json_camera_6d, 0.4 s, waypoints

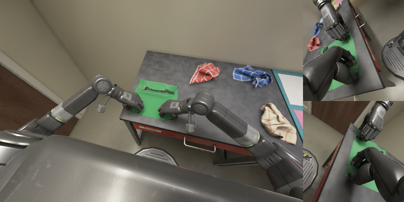R 83 85 598, -1 51 86, -93 -32 18, 21, tips 16 32 123, 20 67 125, 4 69 125, -12 68 121, -28 70 109. L -96 50 620, 3 52 85, -99 -7 7, 20, tips 16 -32 122, 21 -66 124, 4 -68 124, -13 -68 122, -28 -70 109. Base. Head 14 58. Camera 1409, 0 -52 -85
{"right": {"position": [0.083, 0.085, 0.598], "rotation": [-0.366, 0.797, -0.481, -0.930, -0.321, 0.176], "gripper": 0.021, "thumb": [0.016, 0.032, 0.123], "index": [0.020, 0.067, 0.125], "middle": [0.004, 0.069, 0.125], "ring": [-0.012, 0.068, 0.121], "little": [-0.028, 0.070, 0.109]}, "left": {"position": [-0.096, 0.050, 0.620], "rotation": [-0.098, 0.852, -0.514, -0.995, -0.070, 0.074], "gripper": 0.020, "thumb": [0.016, -0.032, 0.122], "index": [0.021, -0.066, 0.124], "middle": [0.004, -0.068, 0.124], "ring": [-0.013, -0.068, 0.122], "little": [-0.028, -0.070, 0.109]}, "base": [0.000, 0.000, 0.000], "head": [0.238, 1.009]}

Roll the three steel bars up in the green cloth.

{"right": {"position": [0.078, 0.085, 0.600], "rotation": [-0.366, 0.798, -0.478, -0.930, -0.329, 0.162], "gripper": 0.000, "thumb": [0.016, 0.045, 0.119], "index": [0.021, 0.058, 0.123], "middle": [0.004, 0.062, 0.124], "ring": [-0.012, 0.062, 0.121], "little": [-0.027, 0.064, 0.109]}, "left": {"position": [-0.092, 0.051, 0.621], "rotation": [-0.097, 0.850, -0.518, -0.994, -0.061, 0.088], "gripper": 0.001, "thumb": [0.016, -0.044, 0.119], "index": [0.020, -0.058, 0.123], "middle": [0.004, -0.061, 0.124], "ring": [-0.013, -0.062, 0.122], "little": [-0.028, -0.064, 0.109]}, "base": [0.000, 0.000, 0.000], "head": [0.238, 1.009]}
